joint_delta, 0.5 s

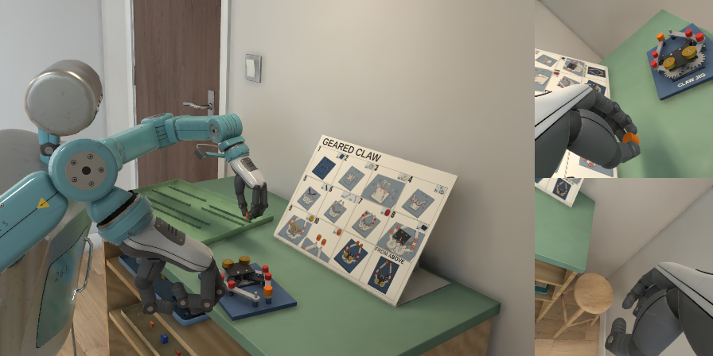R joints 139 83 -80 114 94 -90 23, 490 -392 208, 0 0 -100, 99 15 0, 8, tips 18 30 107, 18 63 108, 6 43 74. L joints 123 72 -88 119 94 -65 11, 533 263 95, 0 1 -100, -79 61 0, 8, tips 15 -34 124, 24 -58 125, 7 -58 126. Torso joints 110. Base. Camera 600 -966 574, -2 95 -30, 100 4 5

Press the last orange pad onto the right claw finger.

R501500501500501500500500t500499500i500500500m500500500 L498309491466512537508492t501489496i499505498m499507497
